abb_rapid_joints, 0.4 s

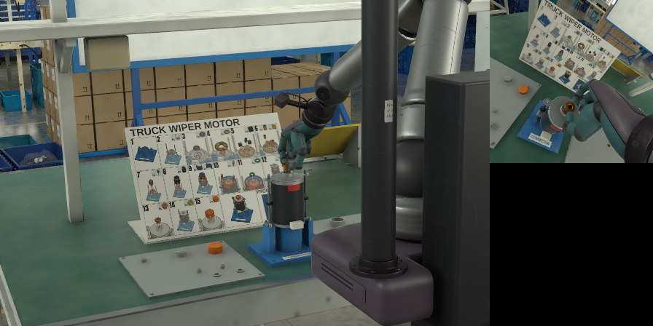R joints 48 31 52 111 -48 15 38, 563 10 195, 1 16 -99, 100 0 2, 7, tips 18 31 107, 18 62 108, 7 44 65, -10 42 58, -21 41 52. Torso joints 695. Base. Camera -1074 771 662, 90 -36 -24, -38 -93 -3
MoveAbsJ [47.8,30.8,52.3,110.8,-48.2,15.3,38.0], vmax, fine, tool0;
g_MoveTo 7.3;
Set_thumb [17.9,30.6,106.8];
Set_index [18.1,61.9,107.8];
Set_middle [6.5,43.9,64.9];
Set_ring [-10.4,41.7,58.2];
Set_little [-21.5,40.8,52.4];
Set_torso [694.9];
Set_base [0.0,0.0,0.0];

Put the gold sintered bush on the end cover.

MoveAbsJ [46.7,30.9,50.9,111.0,-48.7,14.4,38.7], vmax, fine, tool0;
g_MoveTo 0.0;
Set_thumb [18.3,33.8,105.6];
Set_index [18.8,58.2,106.0];
Set_middle [6.5,43.9,64.8];
Set_ring [-10.6,42.0,58.2];
Set_little [-20.8,40.5,52.7];
Set_base [0.1,-0.2,0.0];
